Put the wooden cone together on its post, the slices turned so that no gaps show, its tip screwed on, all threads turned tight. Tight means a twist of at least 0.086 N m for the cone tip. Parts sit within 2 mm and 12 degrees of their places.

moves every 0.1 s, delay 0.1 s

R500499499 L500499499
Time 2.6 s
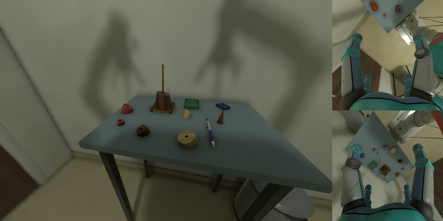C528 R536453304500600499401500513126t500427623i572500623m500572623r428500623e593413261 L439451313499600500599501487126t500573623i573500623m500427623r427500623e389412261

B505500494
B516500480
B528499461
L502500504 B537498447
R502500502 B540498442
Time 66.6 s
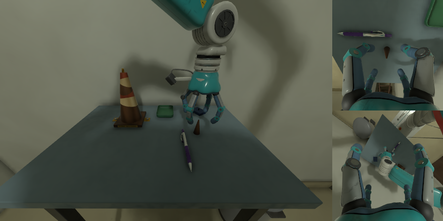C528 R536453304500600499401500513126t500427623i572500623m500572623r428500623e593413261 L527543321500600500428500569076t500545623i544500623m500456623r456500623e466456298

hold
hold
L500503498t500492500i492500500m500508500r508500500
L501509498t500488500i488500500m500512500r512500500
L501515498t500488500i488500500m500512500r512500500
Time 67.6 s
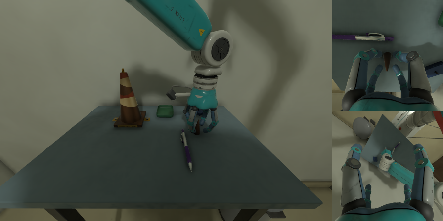C528 R536453304500600499401500513126t500427623i572500623m500572623r428500623e593413261 L527555320500600500428500569033t500522623i524500623m500476623r476500624e468463298

L500505499t500489500i488500500m500512500r512500500
L500502499t500497499i494500498m500506498r506500498
Li498500499m500501500r504500499
Lt500496498i494500497m500505497r506500497
Lt500492497i489500495m500510496r511500495
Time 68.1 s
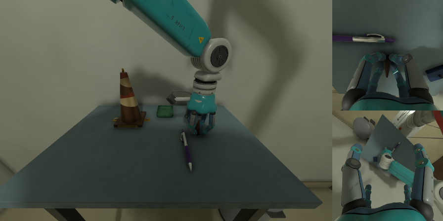C528 R536453304500600499401500513126t500427623i572500623m500572623r428500623e593413261 L527557320500600500428500569016t500514623i514500624m500485623r486500624e469466297

Lt500489495i484500492m500515492r515500492
Lm500515493
Lm500514493
L499498500t500491496
L499489500
L498478500500499500500
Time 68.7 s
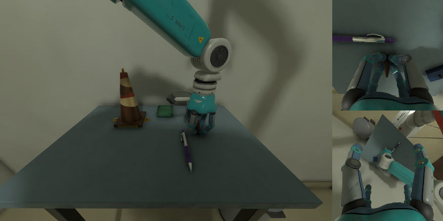C528 R536453304500600499401500513126t500427623i572500623m500572623r428500623e593413261 L527557320500600500428500569012t500512623i513500623m500486623r487500623e469466297

L489469503500494500500
L478465505500489500500
L468462509500485500500
L463461511500482500500
L461461512499481500500
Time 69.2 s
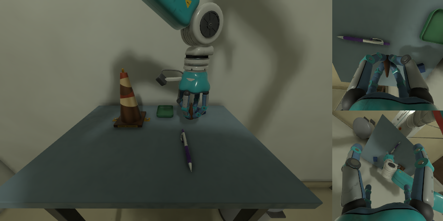C528 R536453304500600499401500513126t500427623i572500623m500572623r428500623e593413261 L518541323500600500418500558012t500512623i513500623m500486623r487500623e459451300

L461462512499481500500
L460462512500481501500
L461462512500481501500
L461461512499481500500
L461461512500481500500
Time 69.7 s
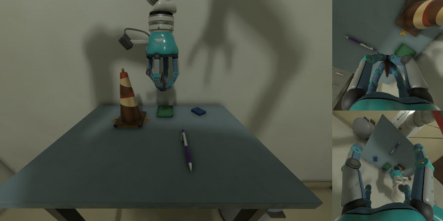C528 R536453304500600499401500513126t500427623i572500623m500572623r428500623e593413261 L497521330500600500403500525012t500512623i513500623m500486623r487500623e440434298

L461462511500482500500
L461462512500481500500
L461462512499481501500
L463466511499482501500
L474484508500485500500
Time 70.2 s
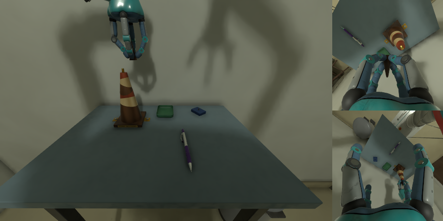C528 R536453304500600499401500513126t500427623i572500623m500572623r428500623e593413261 L476501337500600500401500489012t500512623i513500623m500486623r487500623e423424292

L486502504500489500500
L494511501500494501500
L499510500500497500500
L500505499
L500501499
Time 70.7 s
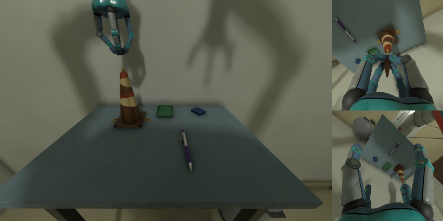C528 R536453304500600499401500513126t500427623i572500623m500572623r428500623e592413261 L468500340500600500404500471012t500512623i513500623m500486623r487500623e419423291

hold
hold
Lt500490494i486501493
hold
hold
L500502499500494501500
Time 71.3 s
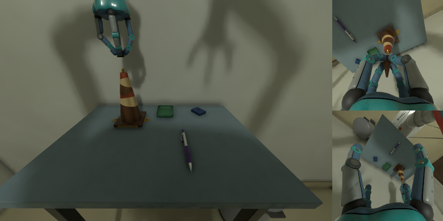C528 R536453304500600499401500513126t500427623i572500623m500572623r428500623e593413261 L468501340501600500404500471012t500511623i513500623m500486623r487500623e419424291

L500505500499488501500e508499501
L500508501498486501500
L500509501499487501500
L499509499499492501500
L499507499
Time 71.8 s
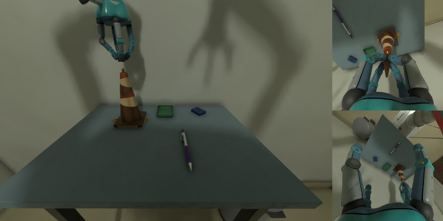C528 R536453304500600499401500513126t500427623i572500623m500572623r428500623e592413261 L468505341499600498411498454012t500511623i513500623m500486623r487500623e422424292

L500506499
L500505499
L500504499
L500504499
L500503499
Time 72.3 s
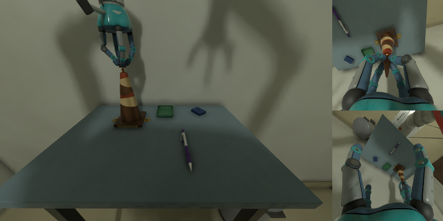C528 R536453304500600499401500513126t500427623i572500623m500572623r428500623e593413261 L468508341499600497412498452012t500511623i513500623m500486623r487500623e423426293

L500502499
L500502499
L500501499
L500500500
hold
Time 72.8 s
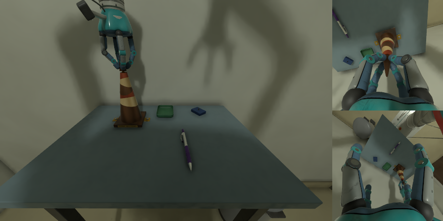C528 R536453304500600499401500513126t500427623i572500623m500572623r428500623e593413261 L468511340499600497412497452012t500512623i513500623m500486623r488500623e423426293

Lt500490495m501514493r513501494
hold
L500498500500501500500t500491495m501513493
L500498500501511500500i487501493m501512494r512501494
L500499500501524499500t500492496i488501494m501511495r511501495
L500499500500539499500i488501494m501511495r510501495
L500499500500550500500m501510495r510501495
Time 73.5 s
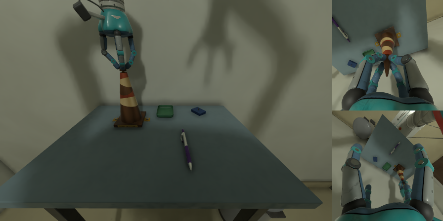C528 R536453304500600499401500513126t500427623i572500623m500572623r428500623e593413261 L468511340499600498405498468012t500512623i513500623m500486623r488500623e422427294

L500499500501554500500i489501495m501510495r510501495
L499499499501555500500t500493496i489501495m501510495r509501495
L499499499501555500500i489501495m501510495
L499499499500555500500t500493497m501510496r509501496
L499499499500555500500i489501495m501510495r509501496
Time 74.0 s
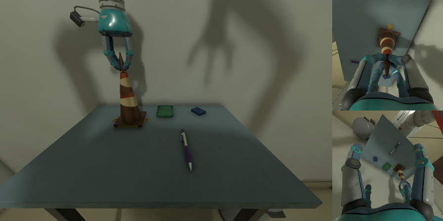C528 R536453304500600499401500513126t500427623i572500623m500572623r428500623e592413261 L468511340498600500421498562013t500512623i513500624m500486623r487500623e417432296

L499499499501555500500i489501495m501511495r511501495e493506501
L498499499501555500500i490501495m501511495r510501495
L498499499500555500500t500494497i491501496m501510496r509501496
L498499499500556500500i492501496m501508496r508501496
L498499499501556500500i493501497m501507497r507501497
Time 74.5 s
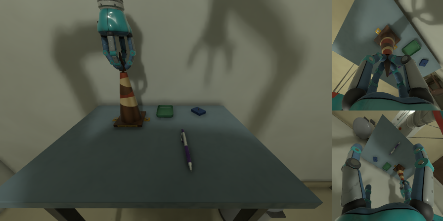C528 R536453304500600499401500513126t500427623i572500623m500572623r428500623e592413261 L468511340499600502513498599013t500512623i513500623m500486623r487500624e412437297

L498499499501555500500t500495497i494501497m501507497r507501497e493508501
L498499500500555500500i494501497m501506497r507501497
L497499500500555500500i494501497m501506497r507501497
L497499500501555500500i493501497m501506497r508501496e495506501
L497499500501555500500t500493497i492501497m501507497r510501496
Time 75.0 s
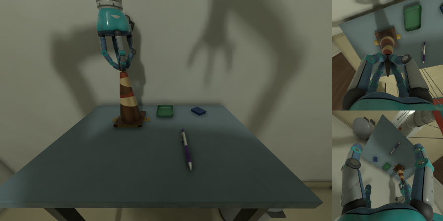C528 R536453304500600499401500513126t500427623i572500623m500572623r428500623e592413261 L468510340502600502592497538013t500513623i513500623m500486623r486500624e409442298

L498499500500556500500t500492496i492501496m501508497r511501495
L498499501500555500500i491501496m501508497r511501495
L498499501500555500500i491501495m501507496r510501495
L498499500501555500500i492501496m501506497r509501495e500506502
L498499501501555500500t500493497i493502497r509502496
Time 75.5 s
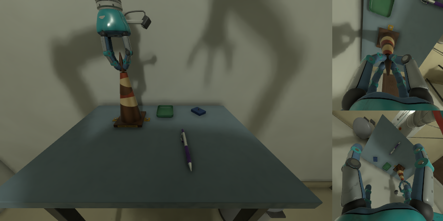C528 R536453304500600499401500513126t500427623i572500623m500572623r428500623e592413261 L468511340503600499580497440013t500513623i513500624m500487623r487500624e407447299

L498499501500555500500i492502496r508502496
L498499501500555500500t500492496i491502495m501506497r508502496
L498499501501555500500i491502495m501506497r508502496
L498499501501553500500i491502496m501505498r507502497e500504501
L498499501500544500500i490502495m501506497r508502496
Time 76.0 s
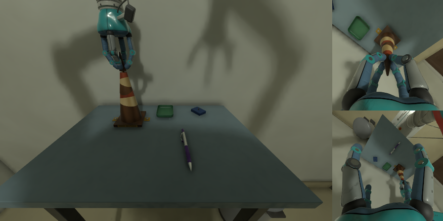C528 R536453304500600499401500513126t500427623i572500623m500572623r428500623e592413261 L468511340502600497489498401013t500513623i514500624m500487623r488500623e407450300

L498499501500532500500i489502495m501507497r508502496
L498499501500517500500t500491496i489502495m501508497r508502497
Li489502495m501508497r508502497
Lt500492496i489502495m501508497r508502497
Li489502495m501507496r507502496
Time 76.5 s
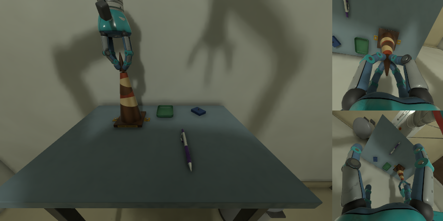C528 R536453304500600499401500513126t500427623i572500623m500572623r428500623e592413261 L468511340501600497442498418013t500512623i514500624m500486623r488500623e408452301

Lt500495498i492502497m501505498r505502498
Lt500498499i497501499m500502499r502501499
Lt500501500i501500500m500499500r499500500
L499499500t500502500i502500500m500498500r498500500
Lt500503499i503500499m500497500r496500500
Lt500504500i503500499m500495500r495500500
L500499499500498500500t500507500i506500499m500494500r492500500
L500499499500488500500t500505500i505500499
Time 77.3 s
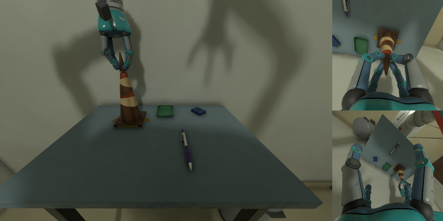C528 R536453304500600499401500513126t500427623i572500623m500572623r428500623e592413261 L468511340500600497443498418020t500516623i518500624m500483623r485500623e408452300

L500498499500475501500i502500500
L500498499500461502500r498500500e502494499
L501498499500449502500
L501498499501444501500
L500499499501443501500e501492498
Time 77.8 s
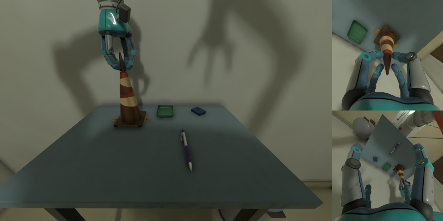C528 R536453304500600499401500513126t500427623i572500623m500572623r428500623e592413261 L468511341500600497495497400029t500521623i522500624m500479623r479500623e408450300

L499499499500442501500
L500498499500442502500
L500498499500443502500
L500499498500443501500e503490498
L500498499500442501500
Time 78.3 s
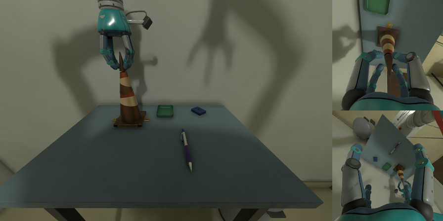C528 R536453304500600499401500513126t500427623i572500623m500572623r428500623e592413261 L468511341500600498586499449029t500521623i521500624m500479623r479500623e409446299

L500498499500442501500
L501499499500442501500
L500499499500443501500
L500498499500443501500
L500498499500442501500e505489497
